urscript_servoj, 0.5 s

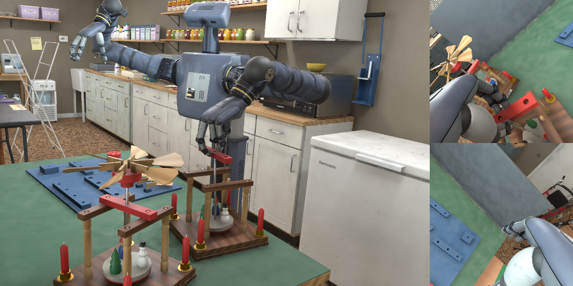R joints 114 56 -70 115 88 -102 57, 461 -228 412, 0 0 -100, 100 0 0, 96, tips 15 -12 123, 21 106 124, 4 106 125, -13 107 122, -28 104 102. L joints 91 77 -80 81 99 -64 -17, 566 485 229, 1 -2 -100, -94 34 -1, 15, tips 16 -32 124, 24 -62 126, 6 -62 125, -10 -43 56, -22 -41 51. Torso joints 700. Base. Camera 1236 1057 466, -74 -63 -24, -66 75 5
servoj([1.9967, 0.9779, -1.2196, 2.0036, 1.5299, -1.7745, 1.0008]) # right
rq_move(0) # right
set_thumb([0.015, -0.012, 0.123]) # right
set_index([0.021, 0.106, 0.124]) # right
set_middle([0.004, 0.106, 0.125]) # right
set_ring([-0.013, 0.107, 0.122]) # right
set_little([-0.028, 0.104, 0.102]) # right
servoj([1.5847, 1.3365, -1.3960, 1.4164, 1.7346, -1.1238, -0.2881]) # left
rq_move(215) # left
set_thumb([0.016, -0.032, 0.124]) # left
set_index([0.024, -0.062, 0.126]) # left
set_middle([0.006, -0.062, 0.125]) # left
set_ring([-0.010, -0.043, 0.056]) # left
set_little([-0.022, -0.041, 0.051]) # left
set_torso([0.700])
set_base([0.000, 0.000, 0.0000])

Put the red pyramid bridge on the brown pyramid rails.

servoj([1.5638, 1.3534, -1.3996, 1.4349, 1.7376, -1.0998, -0.2911]) # left
rq_move(254) # left
set_thumb([0.017, -0.046, 0.120]) # left
set_index([0.023, -0.054, 0.123]) # left
set_middle([0.006, -0.056, 0.122]) # left
set_base([0.000, 0.000, 0.0001])
